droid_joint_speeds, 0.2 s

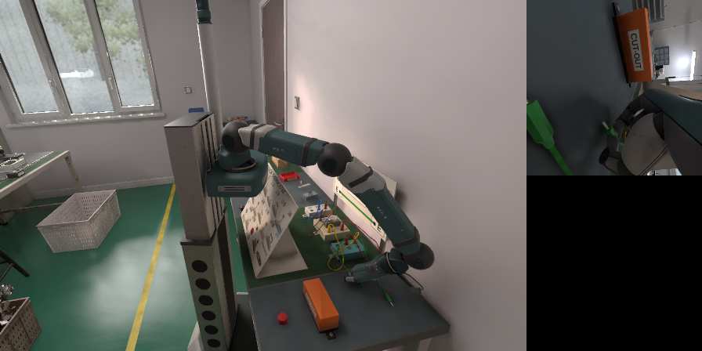R joints 25 89 51 89 130, 466 -171 807, -13 57 -81, -97 -23 0, 1, tips 18 36 105, 18 59 107, 6 45 63. Torso joints 782. Base. Camera 234 -839 1491, -10 91 -40, 100 9 -4

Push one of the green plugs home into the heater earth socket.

[-0.03, -0.54, 0.77, -0.47, -0.13, 1.00, -0.004, -0.015, 0.011, -0.003, 0.013, 0.012, 0.000, 0.000, 0.000, 0.000, 0.000, 0.000, 0.00]
